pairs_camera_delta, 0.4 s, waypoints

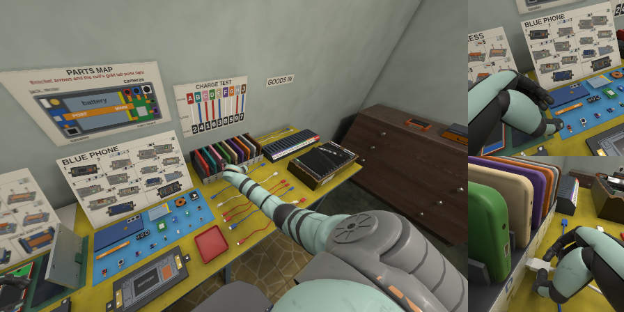R 25 87 877, -27 27 92, 89 -29 35, 5, tips 13 26 90, 15 50 92, 5 37 52. L -444 286 324, 45 42 79, 57 55 -61, 23, tips 13 -21 105, 18 -57 106, 4 -57 105. Base. Head -33 38. Camera 1458, 3 -76 -65

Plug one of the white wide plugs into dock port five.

R: position x=-1 y=+0 z=+1 grip=-5 thumb thumb_x=+6 thumb_y=+26 thumb_z=-18 index index_x=+6 index_y=-24 index_z=-21 middle middle_x=+0 middle_y=+0 middle_z=+0 | L: position x=+0 y=+0 z=+1 rotation rx=-0.2 ry=-0.2 rz=+0.3 thumb thumb_x=+0 thumb_y=+0 thumb_z=+0 index index_x=+0 index_y=+0 index_z=+0 middle middle_x=+0 middle_y=+0 middle_z=+0 | base forward=+0 left=+0 turn_left=+0.0 | head pan=+0.1 tilt=+0.0
